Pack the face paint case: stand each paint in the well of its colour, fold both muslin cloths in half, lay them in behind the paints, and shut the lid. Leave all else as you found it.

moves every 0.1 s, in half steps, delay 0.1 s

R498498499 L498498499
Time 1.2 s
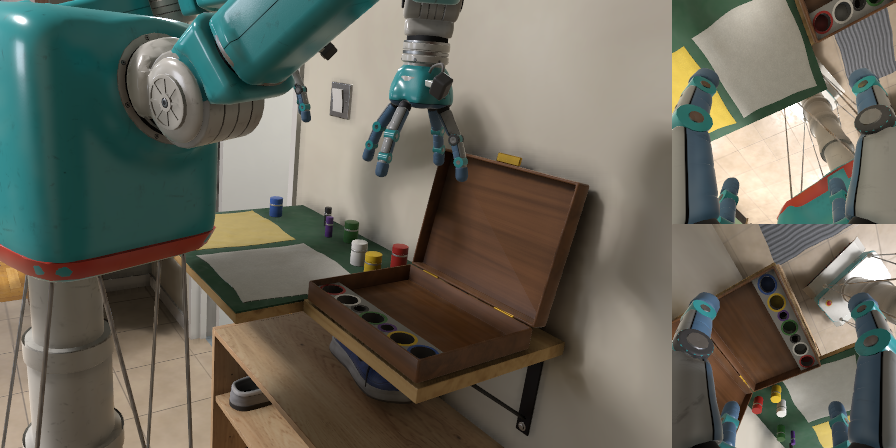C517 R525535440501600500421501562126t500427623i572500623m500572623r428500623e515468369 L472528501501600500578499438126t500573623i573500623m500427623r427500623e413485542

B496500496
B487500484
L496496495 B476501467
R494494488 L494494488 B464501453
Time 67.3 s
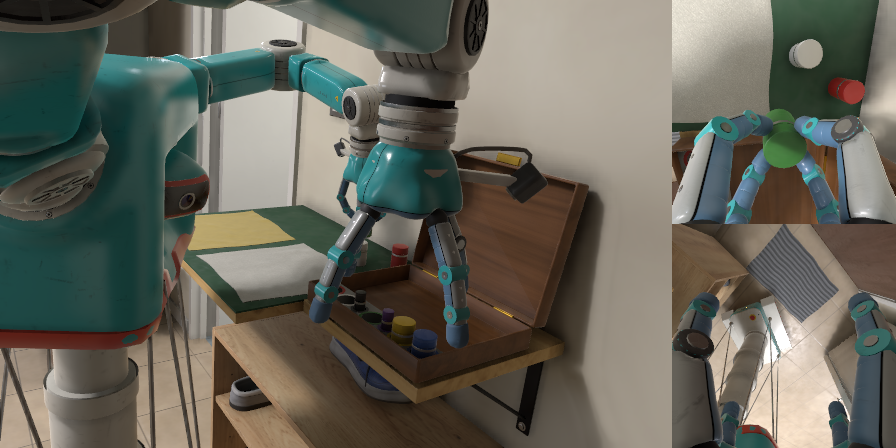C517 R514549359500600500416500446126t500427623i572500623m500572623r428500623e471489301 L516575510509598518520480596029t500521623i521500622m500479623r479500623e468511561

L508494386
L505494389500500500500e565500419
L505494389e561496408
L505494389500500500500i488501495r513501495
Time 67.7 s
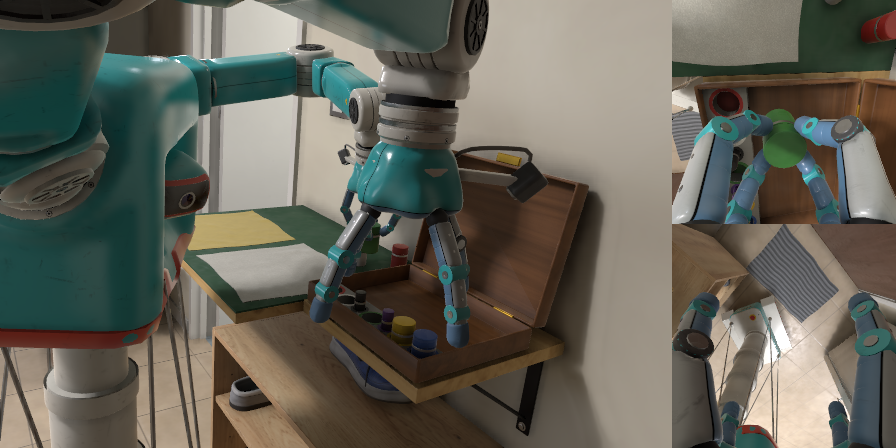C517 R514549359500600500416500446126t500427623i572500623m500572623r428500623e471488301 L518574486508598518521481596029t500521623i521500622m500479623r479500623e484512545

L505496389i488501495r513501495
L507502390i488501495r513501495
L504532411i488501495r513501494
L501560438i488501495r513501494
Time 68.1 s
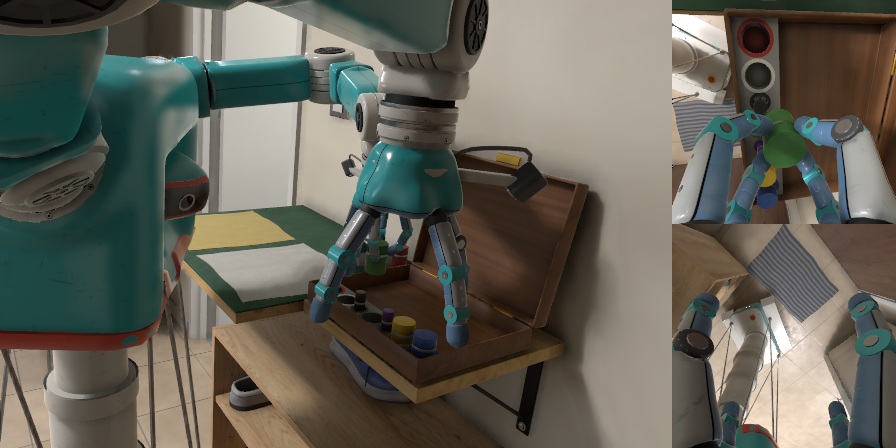C517 R514549359500600500416500446126t500427623i572500623m500572623r428500623e471489301 L520575462508598518521481596029t500521623i521500622m500479623r479500623e494513524

L498566469i488501495r513501494
L497550490i488501495r512501495
L498526499i488501495r512501495
Li488502495r512502495
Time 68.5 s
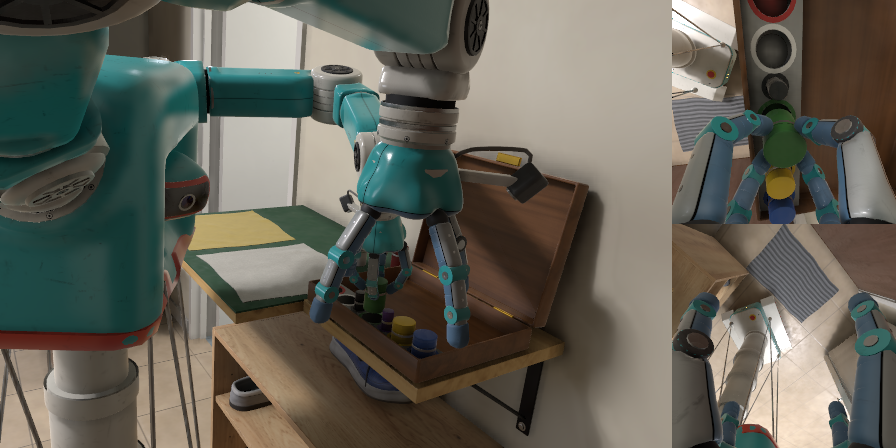C517 R514549359500600500416500446126t500427623i572500623m500572623r428500623e471489301 L520588456508598518521481596029t500521623i522500622m500479623r479500623e497521515

Li488502495r513502495
Li488502495r513502495
L500498500i488502495r513502495
L498502499i488502495r513502494
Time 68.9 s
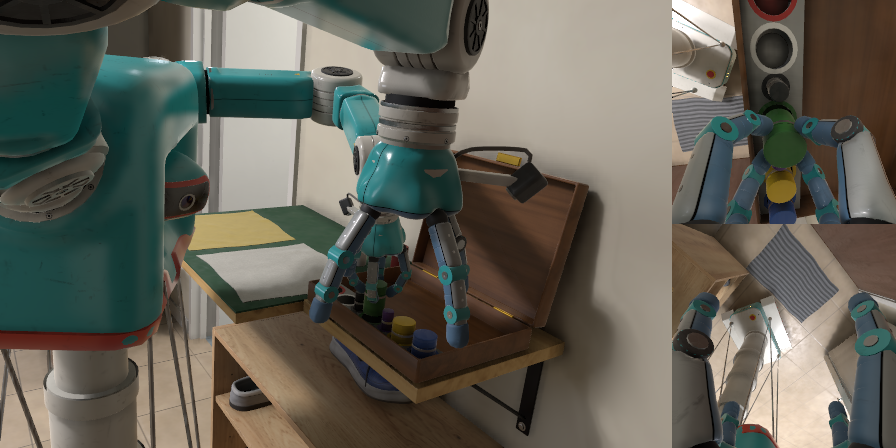C517 R514549359500600500416500446126t500427623i572500623m500572623r428500623e471489301 L520588456508598518521481596029t500521623i521500622m500479623r479500623e497521515

L498506499i488502495r513502494
L498508499i488502495r513502494
L498508499i488502495r513502495
L498508499i488502495r512502495
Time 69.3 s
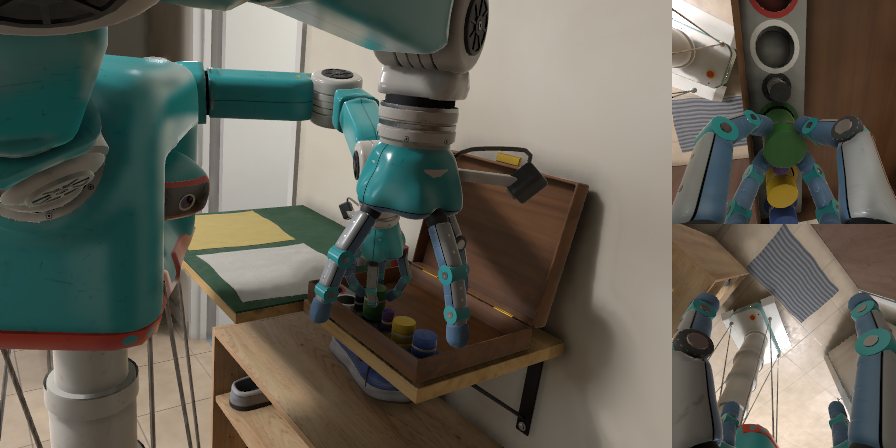C517 R514549359500600500416500446126t500427623i572500623m500572623r428500623e471489301 L520590456508598518521481596029t500521623i522500622m500479623r480500623e497522515

L499508502i488502495r512502495
L499508502i488502495m501514494r513502494
L499508502i488502495m501514494r513502494
L498510499i488502495m501514494r513502494
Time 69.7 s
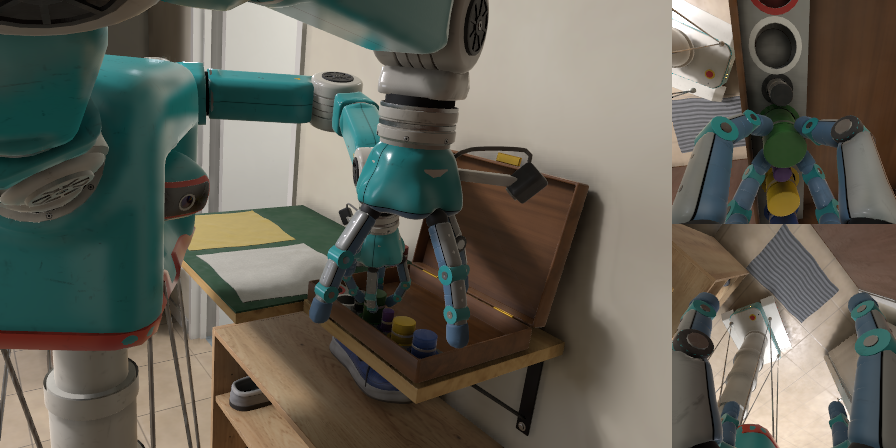C517 R514549359500600500416500446126t500427623i572500623m500572623r428500623e471489301 L520593456508598518521481596029t500521623i522500622m500479623r479500623e498524515

L498510499i488502495m501514494r513502494
L497508500i488502495r512502495
L497508500i488502495r512502495
L498508499i488502495m501514494r512502494
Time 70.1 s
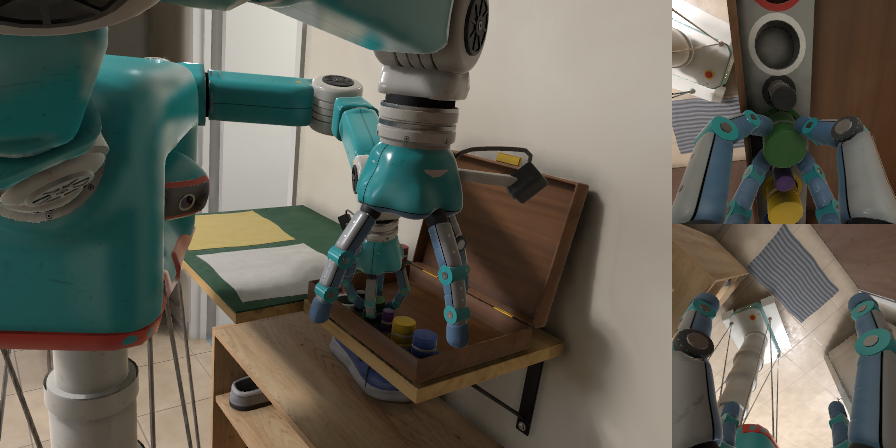C517 R514549359500600500416500446126t500427623i572500623m500572623r428500623e471489301 L520595456508598518521481596029t500521623i522500622m500479623r480500623e498525514

L498508499i488502495m501514494r513502494
L498498499i488502495m501513495r512502495
Li488502495m501513495r512502495
Lt500489495i488502495m501513495r512502495
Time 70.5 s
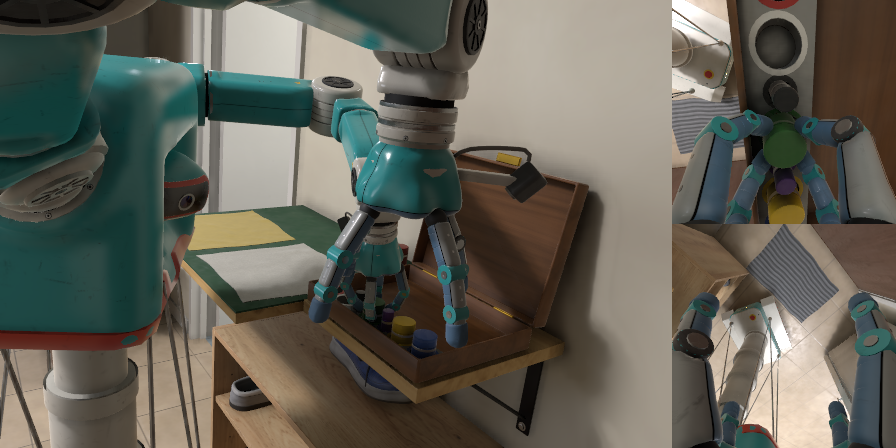C517 R513549359500600500416500446126t500427623i572500623m500572623r428500623e471489301 L520596456508598518521481596029t500521623i522500622m500479623r479500623e498526514

Li488502495m501513495r512502495
Li488502495m501513495r512502495
Li487502495m501514495r512502495
Lt500491496i489502495m501512495r511502495
